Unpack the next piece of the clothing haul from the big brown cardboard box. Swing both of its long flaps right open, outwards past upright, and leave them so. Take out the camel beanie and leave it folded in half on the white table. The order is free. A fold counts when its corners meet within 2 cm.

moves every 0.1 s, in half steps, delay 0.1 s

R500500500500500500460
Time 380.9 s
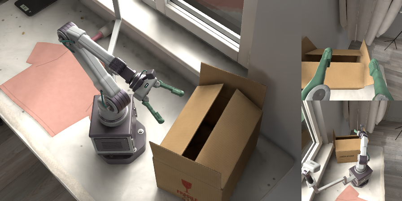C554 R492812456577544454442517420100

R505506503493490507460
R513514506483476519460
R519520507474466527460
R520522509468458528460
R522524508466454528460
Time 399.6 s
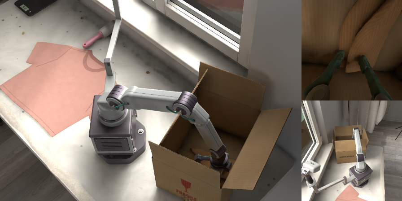C554 R535925453509599507547489587041

hold
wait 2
R490488500505492503523
R480480502507482505500
R476490500507480503500
R478508500506482501500
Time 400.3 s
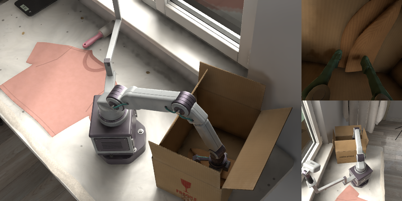C554 R531922453506599512538487591064

R486522499504488499500
R494528499502494500500
R498526500
R500520500
R500512500
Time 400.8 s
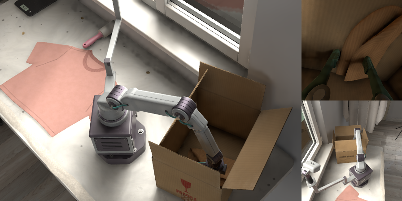C554 R529928453505599514533485593064

hold
hold
hold
R498506500500502500491
R498508502502502500482
R496508503504500499500
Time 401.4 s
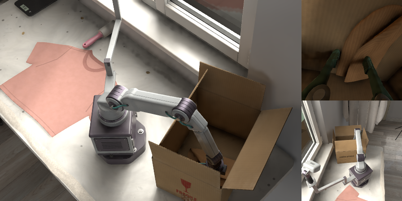C554 R529928452506599515533484593061

R496508503506500499490
R496508501506500499490
R496508501506500499490
R496508499506500499490
R494508499504500499500
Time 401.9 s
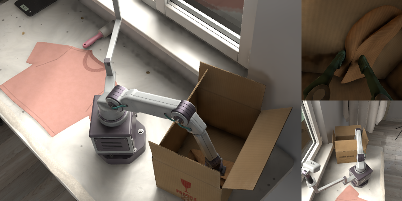C554 R529929453508597522532477592034

hold
hold
hold
hold
R494508499498500502490
R494510501498500502490
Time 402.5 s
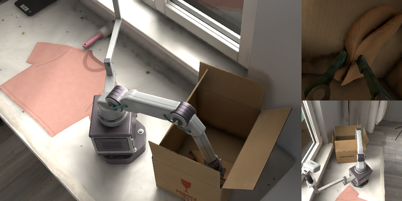C554 R529929453509597523532475591030

R494510501498500500490
R494510499498500500490
R492512499498500502490
R492512499498500502492
R492510499498500502493
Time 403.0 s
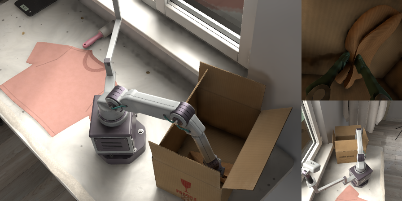C554 R528929453509597524532475591012

R492510499498500502494
R494512501498500502494
R494512501498500502494
hold
hold
R497490507495502505500
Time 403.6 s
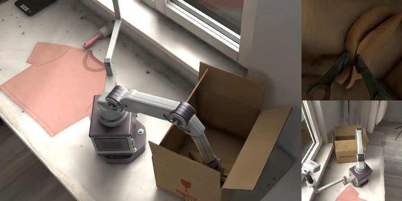C554 R528929453509597524532475591011

R498470513489504508500
R503460516487504508500
R507454515489504508500
R507450515489504506500
R507444515489504506500
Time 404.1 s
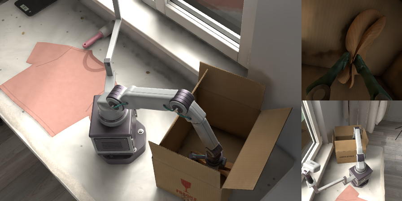C554 R529919457504599514536485592011

R509428519491504506500
R512412522492506503500
R512402522491506504500
R512400522491506504500
R512398520492504499500
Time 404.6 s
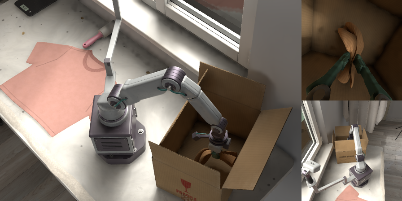C554 R532893463501600504542496591011

R509398517493502497500
R508396511495502495500
R507396507495500493500
R505396505494498491500
R502396502496496489500
